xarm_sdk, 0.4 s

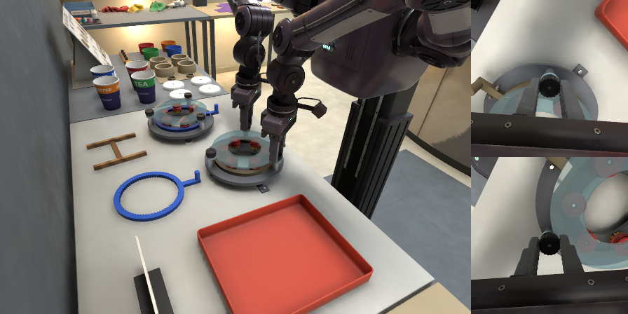R 354 -90 82, 0 0 -100, 75 67 0, 26. L 354 80 82, 0 0 -100, 82 57 0, 26. Base. Camera 719 587 519, -35 -73 -59, -90 43 1
right.set_servo_cartesian([353.6, -90.1, 82.3, 180.0, 0.1, 131.8])
right.set_gripper_position(204)
left.set_servo_cartesian([354.0, 80.5, 82.4, -179.9, 0.0, 124.8])
left.set_gripper_position(202)
base.move(0.0, 0.0, 0.0)

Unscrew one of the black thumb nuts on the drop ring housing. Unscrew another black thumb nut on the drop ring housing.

right.set_servo_cartesian([353.4, -89.8, 81.8, 179.9, 0.0, 183.1])
right.set_gripper_position(67)
left.set_servo_cartesian([352.8, 81.7, 81.9, -179.9, -0.1, 175.7])
left.set_gripper_position(72)
base.move(-0.2, 0.0, 0.0)
